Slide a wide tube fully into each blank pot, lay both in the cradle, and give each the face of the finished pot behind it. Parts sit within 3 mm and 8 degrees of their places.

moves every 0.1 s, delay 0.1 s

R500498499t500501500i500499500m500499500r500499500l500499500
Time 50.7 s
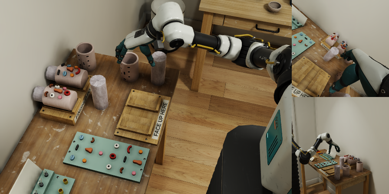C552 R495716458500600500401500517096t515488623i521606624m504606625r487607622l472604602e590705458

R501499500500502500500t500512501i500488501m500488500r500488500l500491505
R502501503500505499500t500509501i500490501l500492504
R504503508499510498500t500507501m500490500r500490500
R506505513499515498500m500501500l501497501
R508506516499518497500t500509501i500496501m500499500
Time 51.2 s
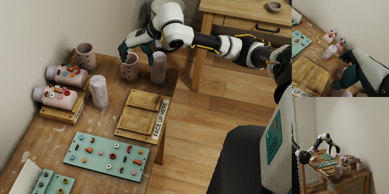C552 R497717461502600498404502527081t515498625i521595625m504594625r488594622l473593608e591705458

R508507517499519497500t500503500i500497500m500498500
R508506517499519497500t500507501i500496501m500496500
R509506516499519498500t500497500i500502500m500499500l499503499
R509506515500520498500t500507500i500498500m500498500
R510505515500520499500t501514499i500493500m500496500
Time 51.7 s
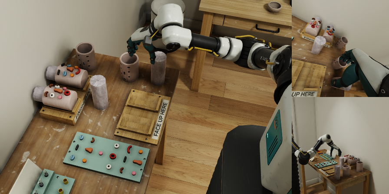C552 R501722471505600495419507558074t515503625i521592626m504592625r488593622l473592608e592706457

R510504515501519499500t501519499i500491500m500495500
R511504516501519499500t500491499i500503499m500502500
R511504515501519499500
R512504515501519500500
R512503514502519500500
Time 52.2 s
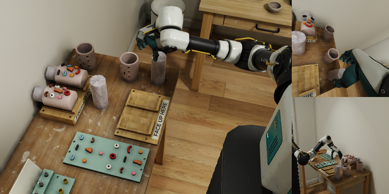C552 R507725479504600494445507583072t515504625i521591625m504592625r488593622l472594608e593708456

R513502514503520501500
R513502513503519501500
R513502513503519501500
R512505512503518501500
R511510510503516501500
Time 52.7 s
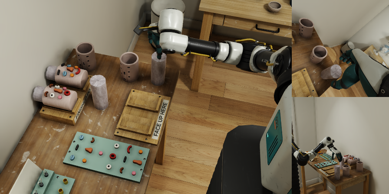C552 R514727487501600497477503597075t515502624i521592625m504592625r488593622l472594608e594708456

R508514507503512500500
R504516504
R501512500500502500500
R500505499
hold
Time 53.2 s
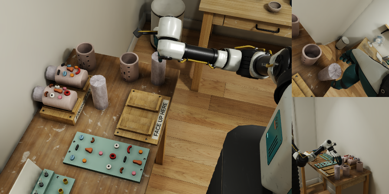C552 R517734490500600500491500600075t515502624i521592625m504592625r488593622l472594608e594713452

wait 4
R500497498
hold
hold
hold
R499504499t500504500i500497500m500499500r500498500l500499501
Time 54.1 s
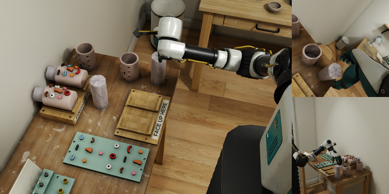C552 R517734490500600500491500600075t515502624i521592625m504592625r488593622l472594608e594713452

R499511499t500509501i500495501m500498500
R500521499t500501500i500499500
R500526500
R500523500
R500516499501500500500
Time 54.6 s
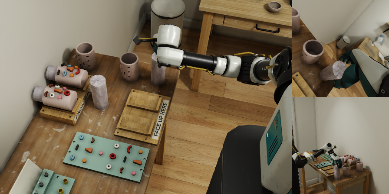C552 R516743490500600500491500600071t515504624i521590625m504591625r488591622l472593608e595717448

R500507499
R500501499
hold
Rt500506500i500493500m500494500r500495500l500493501
Rt500512500i500487500m500488500r500489500l500484501
Rt500512500i500487500m500488500r500489500l500486501
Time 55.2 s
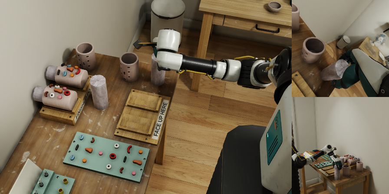C552 R517746490500600500491500600065t515507624i521586625m504587625r488588622l473587609e595719446

Rt500511500i500494500m500489500r500488500l500495500
Rt500502500i500499500m500500499r500494500l500499500
Rt501512499i500495500m500499499
Rt501521497i500490499m500496499
Rt501523496i499487498m500494499
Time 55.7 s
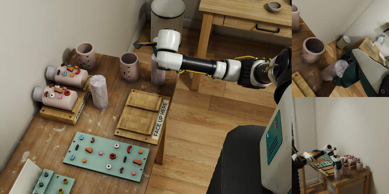C552 R517746490500600500491500600053t515513624i521580626m504581625r488575622l472577609e595719446

Rt501523496i499485498m500491499r500499500l500499500
R500493499i499484498m501490498r500497500l500497500
R500486499
R499474502
R499463505
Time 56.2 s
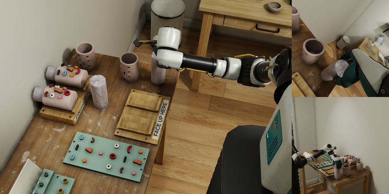C552 R517743491500600500491500600051t515514624i521580626m504580625r488573622l472575609e595718447

R498455509501501500500
R497450513501502501500
R495450514501502501500
R491454513
R479466508
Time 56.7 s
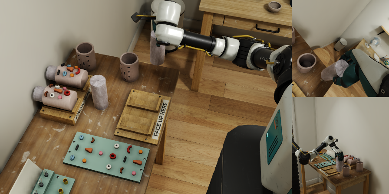C552 R515720497499600502493498600051t515514624i521579626m504580625r488573622l472574609e591706457

R467480502
R455489496500499499500
R451496493500499499500
R453501492500498499500
R463505494
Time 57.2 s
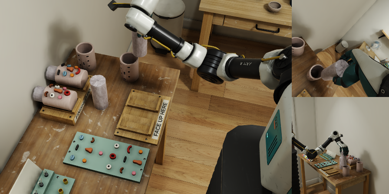C552 R495712497500600500492500600051t515514624i521579626m504580625r488573622l472574609e561708445

R479507496500499500500
R493507498
R500504499
hold
hold
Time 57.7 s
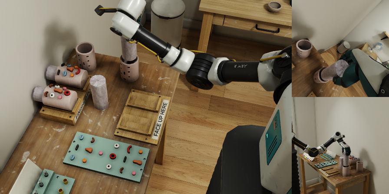C552 R487716497500600500491500600051t515514624i521579626m504580625r488573622l472574609e551707438

hold
hold
hold
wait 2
R502500499
R501504499
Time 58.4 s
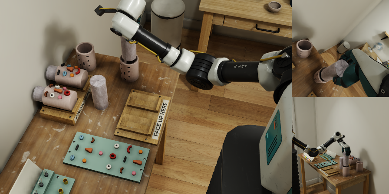C552 R487716496500600500491500600051t515514624i521579626m504580625r488573622l472574609e551707438

R501511499
R501519499
R501528499
R501535499
R501539499
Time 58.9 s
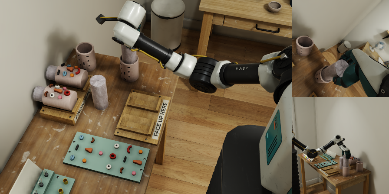C552 R487727497500600500491500600051t515514624i521579626m504580625r488573622l472574609e553710437

R501538499
R501530499
R501523499
R501513499
R501506499t501517497i499489498m500494499
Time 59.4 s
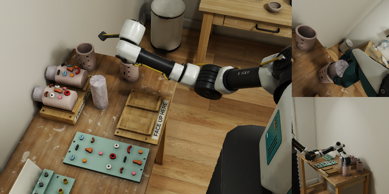C552 R487744497500600500491500600051t515514624i521579626m504580625r488573622l472574609e558715434

R500500499t500506500i500496500m500498500
Rt500499500i500501500m500501500r500501500l500501500
R501499498t500497500i500503500m500503500r500504500l500504500
Rt500496500i500505500m500505500r500506500l500506500
Rt500491500i500510500m500510500r500514500l500516499
Rt500493500i500507500m500508500r500514500
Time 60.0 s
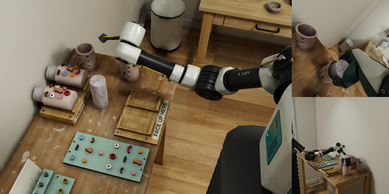C552 R487745497500600500491500600058t515510624i521583626m504583626r488576622l472578609e558716433

Rt500496500i500503500m500503500
R501496499t500497500i500503500m500502500r500507499l500504499
R501491499
R500485499t500495500i500505500m500505500r500505500l500504498
R501482499
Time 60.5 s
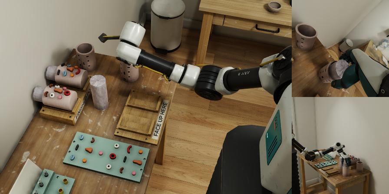C552 R487744497500600500491500600075t515502624i521592626m504592626r487593621l472593608e558716434

R501480499
R501473499
R501467499
R502470499
R502479498
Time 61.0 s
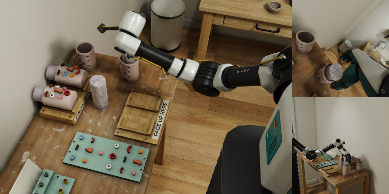C552 R487732497500600500491500600082t515498624i521595626m504595626r487596622l473593608e556713436

R501489498
hold
hold
hold
hold
B499498501
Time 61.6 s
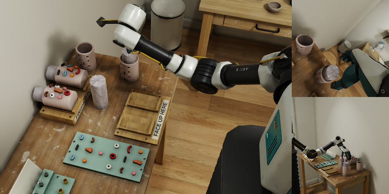C552 R487727497500600500491500600082t515498624i521595626m504595626r487596622l473593608e554711436

B498495504
B497492507
B496489509
B494485512
B493481515
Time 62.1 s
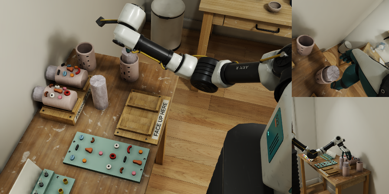C552 R486727498500600500489500599082t515498624i521595626m504595626r487596622l473593608e555711439

B492478517
B491475519
B490473522
B489470524
B488467526
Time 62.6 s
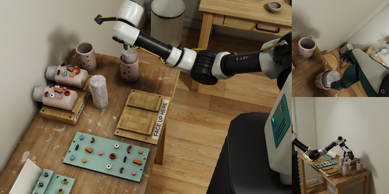C552 R483727502500600500483500598082t515498624i521595626m504595626r487596622l473593608e555711447

B487465528
B487463530
B486461531
B485459532
B485458533
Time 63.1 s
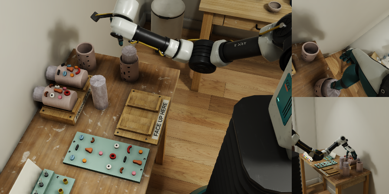C552 R476727507500600500472500596082t515498624i521595626m504595626r487596622l473593608e554711461

B485457534
B485456535
B484455536
B484455535
B484454536
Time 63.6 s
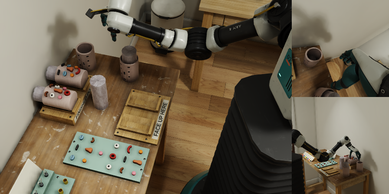C552 R468727513500600500460500592082t515498624i521595626m504595626r487596622l473593608e551711477

B484455536
B484456536
R501498499 B485457534
B485457534
B485458533
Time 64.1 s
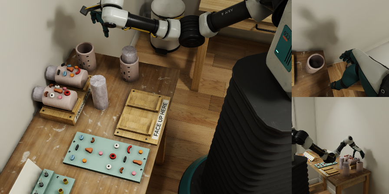C552 R459727518500600500448500585082t515498624i521595626m504595626r487596622l473593608e546711493

B485460532
B486462531
B487463529
B488465527
B488468526
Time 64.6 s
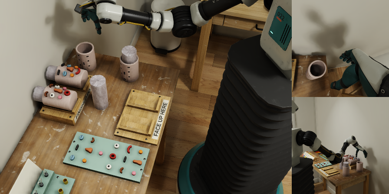C552 R450727521500600500438500579082t515498624i521595626m504595626r487596622l473593608e539711506

B489471523
B490473521
B492477519
B493480517
B493483514
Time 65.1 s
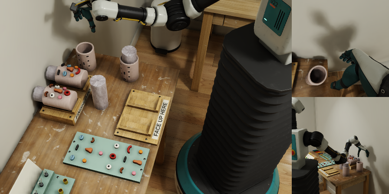C552 R444727523500600500432500573082t515498624i521595626m504595626r487596622l473593608e534711516

B494486511
B496489508
B498492506
hold
hold
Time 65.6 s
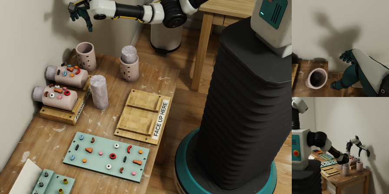C552 R441727523500600500429500571082t515498624i521595626m504595626r487596622l473593608e531711520

hold
hold
hold
hold
hold
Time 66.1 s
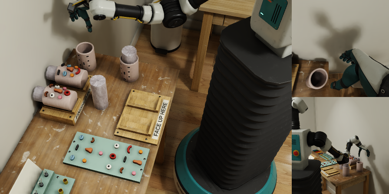C552 R440727522500600500429500570082t515498624i521595626m504595626r487596622l473593608e531711520

hold
hold
R504498492500501500500t500503500i500497500m500497500r500497500l500501500
R507498482500502500500t500506501i500498500m500499500
R511498468500503499500t500503500i500498500m500498500
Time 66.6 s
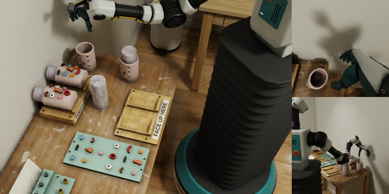C552 R441727522500600500429500571081t515499624i521595626m504595626r487595622l473593608e531711519

R514498457499504499500t500506500i500498500
R515498452499505499500t500498500i500501500m501500500
R516498450499505499500t500505500i500497500m500497500
R516499450499505499500t500497500i500500499m500499500
R517499450500505500500
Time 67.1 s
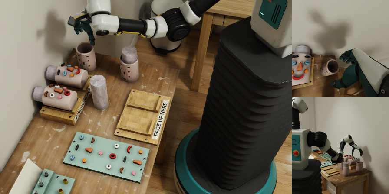C552 R447727501502600499435502576074t515503625i521592626m504593626r487593622l473594607e533713501

R516498450500504500500i500501500
R517498449500503501500
R517498449501502501500
R516500451501502501500
R514505457501502501500
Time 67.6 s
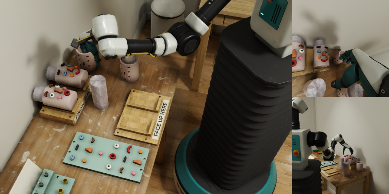C552 R455727474501600499440501580076t515501625i521592625m504592626r487593622l473594607e539710480

R512510465500502501500
R508513479
R504513491
R502509498
R501502500500500500500
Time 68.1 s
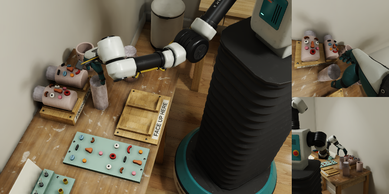C552 R459733459500600500442500582076t515501625i521592625m504592626r487593622l473594607e544708471

hold
hold
R502504499t500502500i500498500m500498500r500498500l500498501
R502511500t500504500i500497500
R502520500t500502500i500499500
